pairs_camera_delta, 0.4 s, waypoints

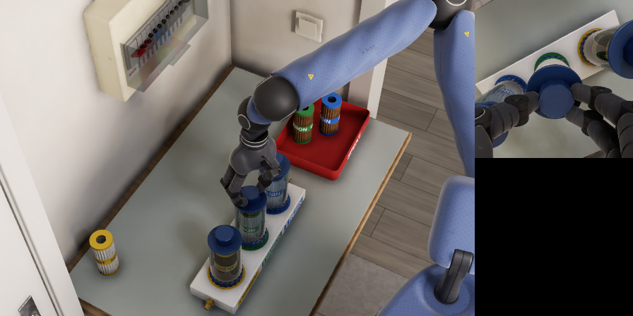R 32 77 1728, -3 64 76, -86 37 -34, 31, tips 0 -27 176, 15 29 177, -15 25 177. Camera 2472, -1 -63 -77

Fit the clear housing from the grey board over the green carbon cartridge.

position x=+3 y=+3 z=+0 rotation rx=+0.3 ry=+21.1 rz=+26.0 grip=-15 thumb thumb_x=+0 thumb_y=+27 thumb_z=-11 index index_x=+0 index_y=-24 index_z=-8 middle middle_x=+0 middle_y=-19 middle_z=-6
